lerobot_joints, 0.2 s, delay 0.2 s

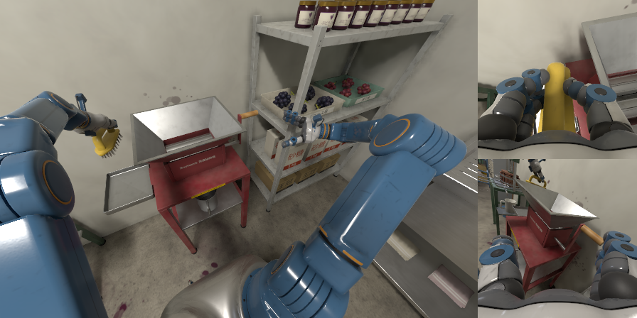R joints 71 29 20 86 59 89 -55, 432 -449 985, 62 78 -7, 76 -57 31, 115, tips 0 -72 116, 15 70 117, -15 70 117. L joints -24 46 -42 62 31 35 60, 736 191 1011, 72 -10 -69, -14 -99 0, 14, tips 0 18 114, 16 -19 117, -17 -18 118. Torso joints 25. Camera 52 -36 1360, 62 -32 -72, -46 -89 0
{"right_j1.pos": 70.6, "right_j2.pos": 28.6, "right_j3.pos": 20.3, "right_j4.pos": 85.5, "right_j5.pos": 58.9, "right_j6.pos": 89.3, "right_j7.pos": -54.6, "right_grip.pos": 100, "right_thumb_x.pos": 0.0, "right_thumb_y.pos": -71.6, "right_thumb_z.pos": 115.8, "right_index_x.pos": 15.3, "right_index_y.pos": 70.4, "right_index_z.pos": 117.4, "right_middle_x.pos": -15.3, "right_middle_y.pos": 70.4, "right_middle_z.pos": 117.4, "left_j1.pos": -24.3, "left_j2.pos": 45.7, "left_j3.pos": -42.2, "left_j4.pos": 61.6, "left_j5.pos": 30.6, "left_j6.pos": 35.3, "left_j7.pos": 59.9, "left_grip.pos": 12, "left_thumb_x.pos": 0.0, "left_thumb_y.pos": 17.9, "left_thumb_z.pos": 114.1, "left_index_x.pos": 15.9, "left_index_y.pos": -18.7, "left_index_z.pos": 117.5, "left_middle_x.pos": -16.8, "left_middle_y.pos": -18.0, "left_middle_z.pos": 117.7, "t1.pos": 24.6}

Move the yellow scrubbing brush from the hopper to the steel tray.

{"right_j1.pos": 70.6, "right_j2.pos": 28.6, "right_j3.pos": 20.3, "right_j4.pos": 85.6, "right_j5.pos": 58.9, "right_j6.pos": 89.3, "right_j7.pos": -54.6, "right_grip.pos": 100, "right_thumb_x.pos": 0.0, "right_thumb_y.pos": -71.6, "right_thumb_z.pos": 115.8, "right_index_x.pos": 15.3, "right_index_y.pos": 70.4, "right_index_z.pos": 117.4, "right_middle_x.pos": -15.3, "right_middle_y.pos": 70.4, "right_middle_z.pos": 117.4, "left_j1.pos": -20.1, "left_j2.pos": 47.0, "left_j3.pos": -37.1, "left_j4.pos": 72.2, "left_j5.pos": 33.9, "left_j6.pos": 21.8, "left_j7.pos": 54.8, "left_grip.pos": 0, "left_thumb_x.pos": 0.0, "left_thumb_y.pos": 1.9, "left_thumb_z.pos": 104.1, "left_index_x.pos": 12.9, "left_index_y.pos": 1.3, "left_index_z.pos": 103.5, "left_middle_x.pos": -9.8, "left_middle_y.pos": 2.0, "left_middle_z.pos": 104.7, "t1.pos": 24.7}
